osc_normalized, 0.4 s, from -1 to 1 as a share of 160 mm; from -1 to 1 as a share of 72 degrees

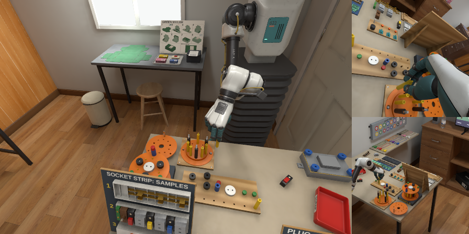R 505 -280 182, 0 0 -100, 85 -53 0, 3, tips 15 39 125, 24 58 125, 6 56 126, -10 42 57, -22 42 51. Base. Camera 978 -398 685, -76 -6 -65, -5 100 -4

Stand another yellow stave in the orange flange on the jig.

[-0.420, -0.211, -0.041, 0.000, -0.003, -0.181, 1.00, 0.000, 0.000, 0.000, 0.000, 0.000, 0.000, 0.000, 0.000, 0.000, 0.000, 0.000, 0.000, 0.000, 0.000, 0.000, 0.000, 0.000, 0.000]
